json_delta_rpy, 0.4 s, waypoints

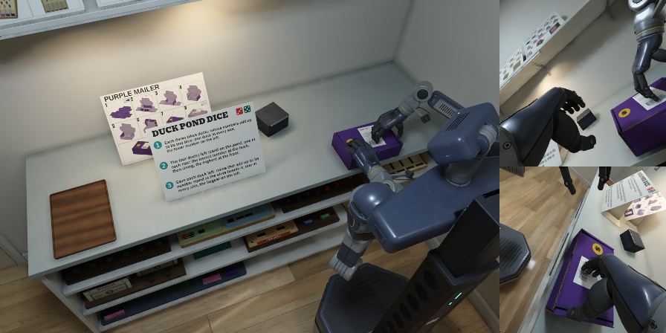R 470 -177 96, -3 -13 -99, 21 97 -13, 80, tips 15 -1 124, 21 95 126, 4 95 125, -13 95 122, -27 95 107. L 384 37 174, 71 -2 -70, -70 2 -71, 60, tips 15 -10 124, 21 -84 125, 4 -84 125, -12 -85 122, -28 -86 110. Base. Camera -387 746 1290, 60 -22 -77, -36 -93 -1

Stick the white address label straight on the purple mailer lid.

{"right": {"position": {"x": -13.9, "y": -35.4, "z": 47.9}, "rotation": {"roll": -0.4, "pitch": 0.2, "yaw": -8.9}, "grip": 0.83, "thumb": {"thumb_x": 0.1, "thumb_y": 0.0, "thumb_z": 0.0}, "index": {"index_x": -0.1, "index_y": -0.4, "index_z": 0.2}, "middle": {"middle_x": -0.1, "middle_y": -0.7, "middle_z": 0.6}, "ring": {"ring_x": 0.0, "ring_y": -0.1, "ring_z": 0.0}, "little": {"little_x": -0.1, "little_y": 0.0, "little_z": 0.1}}, "left": {"position": {"x": 0.0, "y": 0.2, "z": 0.3}, "grip": 0.63, "thumb": {"thumb_x": -0.3, "thumb_y": 0.6, "thumb_z": -0.1}, "index": {"index_x": 0.0, "index_y": -0.2, "index_z": 0.0}, "middle": {"middle_x": 0.0, "middle_y": -0.2, "middle_z": 0.0}, "ring": {"ring_x": 0.0, "ring_y": -0.3, "ring_z": -0.1}, "little": {"little_x": 0.1, "little_y": 0.0, "little_z": 0.0}}, "base": {"forward": 0.0, "left": -0.2, "turn_left": 0.0}}
